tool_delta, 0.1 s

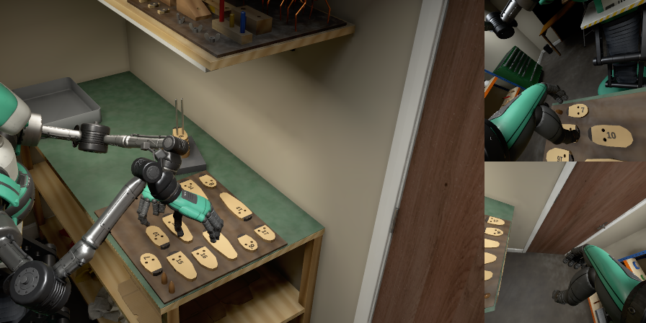R -82 900 1029, 1 100 0, 100 -1 5, 61, tips 15 9 124, 21 85 126, 4 85 125, -12 86 122, -28 88 109. L -234 1086 1319, 0 100 -2, 49 2 87, 67, tips 15 -6 124, 24 -88 125, 6 -88 126, -10 -40 66, -21 -39 60. Base. Camera 1248, 2 56 83, 100 -3 0

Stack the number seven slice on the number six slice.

R500500500500500500501t500499500i500500500m500500500r500500500l500500500 L484470514500500519501t500500500i500500500m500500500r500500500l500500500 B500500500
